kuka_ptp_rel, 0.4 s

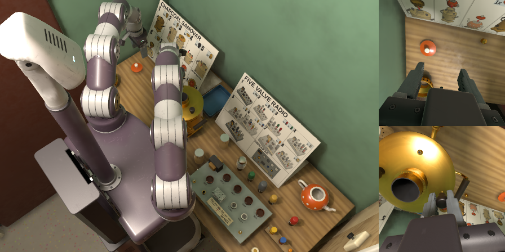R joints -54 56 15 59 0 51 -157, 369 236 259, 0 -1 -100, -52 85 -1, 20. L joints 46 55 30 56 0 39 -46, 403 545 183, 1 0 -100, 0 -100 0, 66. Torso joints 880. Base. Camera -80 -465 1483, 28 37 -88, 78 -62 -2

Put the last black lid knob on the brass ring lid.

R: PTP_REL {A1 0.00, A2 1.59, A3 -0.02, A4 -1.05, A5 0.00, A6 -0.52, A7 0.00}
R: GRIP(0.5)
